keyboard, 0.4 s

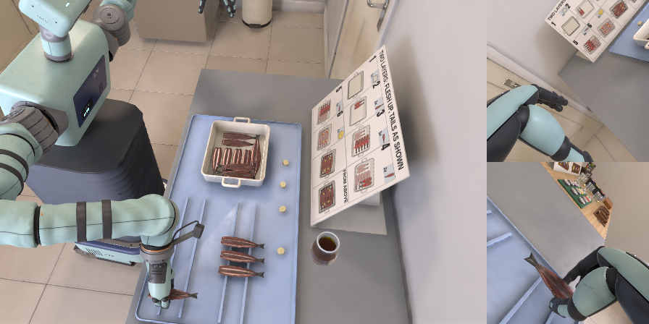R -163 772 210, 0 100 0, -8 0 -100, 12, tips 13 22 104, 13 55 105, 5 36 59. L -87 602 1014, 0 100 0, -98 0 20, 81, tips 13 10 103, 18 -89 104, 3 -90 105. Base. Camera 827, 0 81 59, 100 0 0

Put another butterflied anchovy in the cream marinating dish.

R> d19 r16 w81 i2 q17 x12
